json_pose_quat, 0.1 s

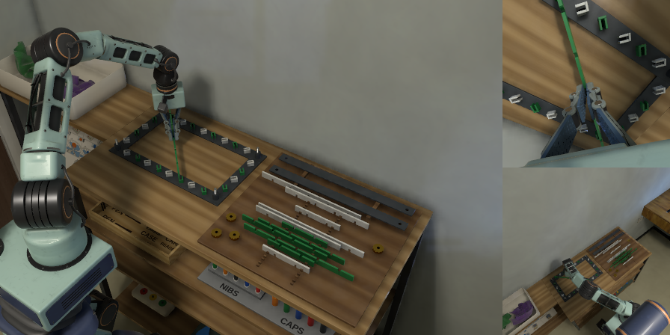R 593 134 65, 2 2 -100, -70 71 0, 4. Base. Camera -388 -826 1147, 61 41 -67, 55 -83 0
{"arm": {"position": [0.593, 0.134, 0.065], "rotation": [0.012, -0.381, 0.925, 0.006], "gripper": 0.004}, "base": [0.000, 0.000, 0.000]}

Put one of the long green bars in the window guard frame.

{"arm": {"position": [0.592, 0.133, 0.062], "rotation": [0.012, -0.381, 0.925, 0.005], "gripper": 0.000}}
